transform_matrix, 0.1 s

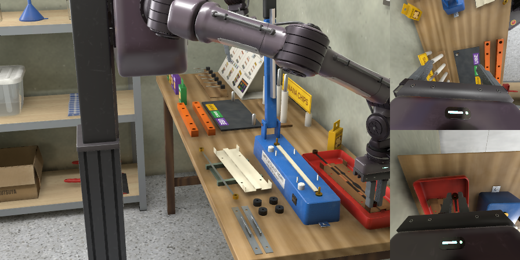R 557 -346 57, 0 0 -100, -100 -5 0, 15. L 412 303 281, 19 -11 -98, -94 27 -22, 110. Base. Camera -105 -1372 726, 18 91 -38, 98 -20 -1
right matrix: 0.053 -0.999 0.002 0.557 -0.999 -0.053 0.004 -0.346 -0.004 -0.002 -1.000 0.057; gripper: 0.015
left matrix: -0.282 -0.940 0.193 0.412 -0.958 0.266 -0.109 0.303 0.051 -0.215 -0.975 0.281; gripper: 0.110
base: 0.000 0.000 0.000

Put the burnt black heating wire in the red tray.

right matrix: 0.053 -0.999 0.003 0.557 -0.999 -0.053 0.005 -0.345 -0.005 -0.003 -1.000 0.035; gripper: 0.000
left matrix: -0.282 -0.940 0.193 0.412 -0.958 0.265 -0.109 0.303 0.051 -0.215 -0.975 0.281
